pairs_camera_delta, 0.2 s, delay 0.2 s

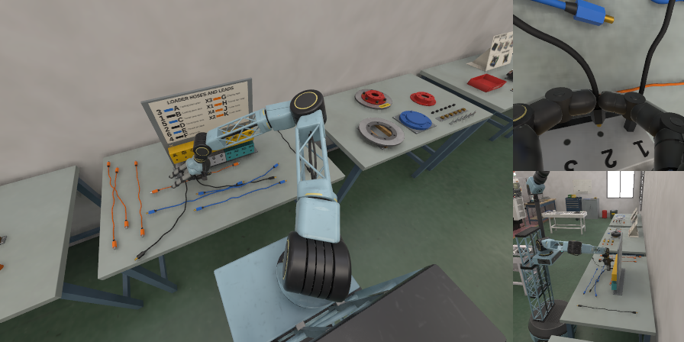R -333 41 1069, -35 57 74, -85 13 -51, 2, tips 0 -15 158, 30 117 163, 0 10 161, -30 118 163. Base. Camera 914, 0 -62 -78

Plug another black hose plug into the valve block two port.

position x=-1 y=-1 z=+2 rotation rx=-0.3 ry=-0.1 rz=-0.3 grip=-2 thumb thumb_x=+0 thumb_y=+4 thumb_z=-2 index index_x=+0 index_y=-1 index_z=+1 middle middle_x=+0 middle_y=-6 middle_z=-3 ring ring_x=+0 ring_y=-1 ring_z=+0 | base forward=+0 left=+0 turn_left=+0.0
